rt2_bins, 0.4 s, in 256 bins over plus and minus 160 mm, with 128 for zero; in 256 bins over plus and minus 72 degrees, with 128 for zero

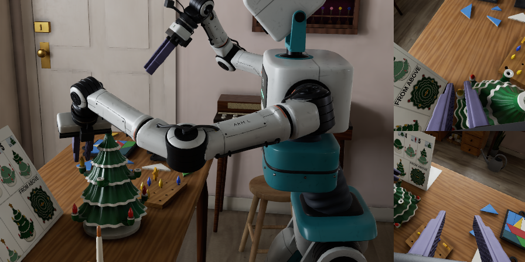R 493 -239 393, 62 16 -77, 25 -97 0, 52. L 635 79 206, 24 -54 -81, -91 -41 1, 19. Base. Camera 244 1419 689, 6 -96 -29, -100 -6 1

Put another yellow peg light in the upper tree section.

0 128 128 128 128 128 128 152 121 100 163 128 128 129 218 128 128 128
